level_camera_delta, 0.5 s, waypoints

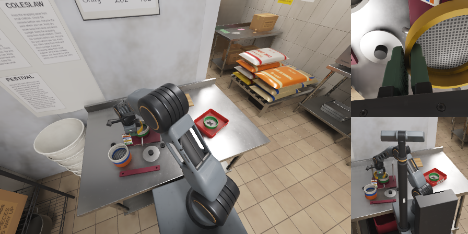R -234 603 420, 0 100 0, -27 0 96, 8. Base. Head -18 48. Camera 747, 0 75 67, 100 0 0

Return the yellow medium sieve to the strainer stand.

R517519541500513500492 B500500500
